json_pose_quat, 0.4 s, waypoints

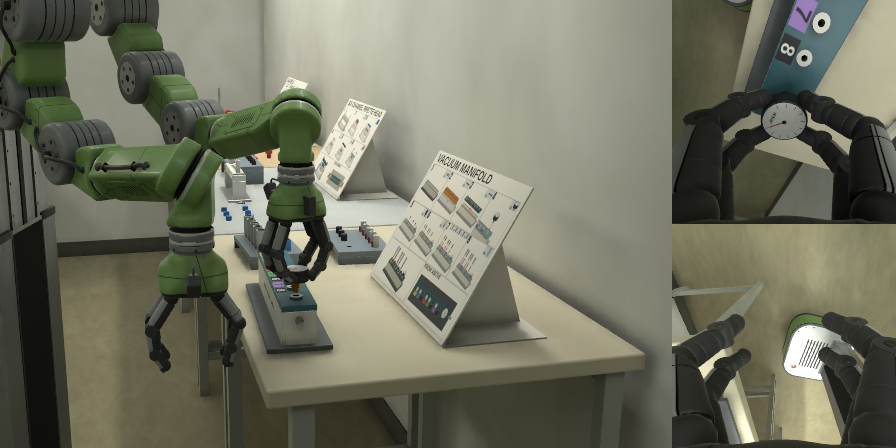R 367 -462 934, 0 0 -100, -96 -27 0, 68, tips 18 -42 146, 18 42 146, -18 42 146, -18 -42 147. L 475 -201 977, -1 0 -100, 79 62 -1, 21, tips 18 19 146, 18 -19 146, -18 -18 146, -18 18 146. Base. Camera 634 -1548 1384, -7 97 -23, 100 7 0
{"right": {"position": [0.367, -0.462, 0.934], "rotation": [0.002, 0.797, -0.604, -0.001], "gripper": 0.068, "thumb": [0.018, -0.042, 0.146], "index": [0.018, 0.042, 0.146], "middle": [-0.018, 0.042, 0.146], "ring": [-0.018, -0.042, 0.147]}, "left": {"position": [0.475, -0.201, 0.977], "rotation": [0.004, -0.439, -0.899, 0.002], "gripper": 0.021, "thumb": [0.018, 0.019, 0.146], "index": [0.018, -0.019, 0.146], "middle": [-0.018, -0.018, 0.146], "ring": [-0.018, 0.018, 0.146]}, "base": [0.000, 0.000, 0.000]}

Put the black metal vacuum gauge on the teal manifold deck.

{"right": {"rotation": [0.002, 0.797, -0.604, 0.000]}, "left": {"position": [0.475, -0.201, 0.970], "rotation": [0.000, -0.433, -0.901, 0.000], "gripper": 0.006, "thumb": [0.018, 0.012, 0.143], "index": [0.018, -0.008, 0.142], "middle": [-0.018, -0.008, 0.142], "ring": [-0.018, 0.008, 0.142]}}
